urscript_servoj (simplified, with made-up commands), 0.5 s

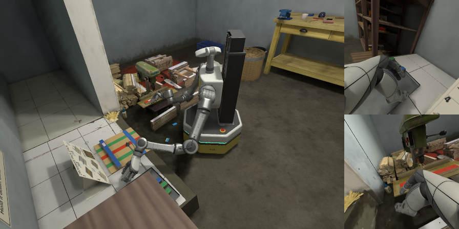R joints 21 16 -46 117 -31 -103 132, 599 -127 113, 73 26 -64, 31 -95 -3, 16, tips 15 28 134, 17 73 135, 6 47 81, -11 43 72. L joints 15 49 2 83 -6 -79 130, 606 766 137, 67 32 -67, 43 -90 -1, 39, tips 14 -23 134, 25 -78 136, 7 -78 135, -10 -43 72. Torso joints 136. Base. Camera 170 1427 1159, 12 -78 -61, -99 -10 -5
right: servoj([0.3749, 0.2753, -0.8079, 2.0452, -0.5418, -1.7971, 2.2959])
right: rq_move(216)
right: set_thumb([0.015, 0.028, 0.134])
right: set_index([0.017, 0.073, 0.135])
right: set_middle([0.006, 0.047, 0.081])
right: set_ring([-0.011, 0.043, 0.072])
left: servoj([0.2635, 0.8478, 0.0394, 1.4469, -0.1088, -1.3732, 2.2705])
left: rq_move(160)
left: set_thumb([0.014, -0.023, 0.134])
left: set_index([0.025, -0.078, 0.136])
left: set_middle([0.007, -0.078, 0.135])
left: set_ring([-0.010, -0.043, 0.072])
set_torso([0.136])
set_base([0.000, 0.000, 0.0000])

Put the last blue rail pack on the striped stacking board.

right: rq_move(217)
right: set_thumb([0.015, 0.027, 0.134])
right: set_index([0.016, 0.073, 0.135])
right: set_ring([-0.011, 0.044, 0.072])
left: servoj([0.2673, 0.8428, 0.0935, 1.2957, -0.1248, -1.5718, 2.3477])
left: rq_move(158)
left: set_thumb([0.014, -0.023, 0.135])
left: set_middle([0.007, -0.079, 0.135])
set_base([0.000, 0.000, -0.0002])
